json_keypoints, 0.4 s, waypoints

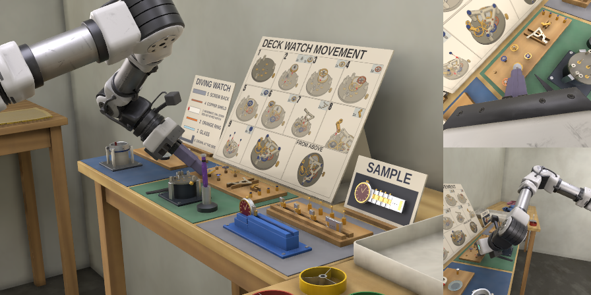R 712 285 869, 67 -32 -67, -42 -91 1, 0. Base. Camera 369 -1132 1281, 26 93 -25, 96 -28 -5
{"arm": {"points": [631.7, 323.4, 949.3, 716.3, 294.4, 868.6, 707.8, 276.3, 868.7]}, "base": [0.0, 0.0, 0.000]}

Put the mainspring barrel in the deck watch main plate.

{"arm": {"points": [666.6, 305.7, 981.4, 724.5, 294.8, 875.6, 711.0, 265.7, 876.0]}}
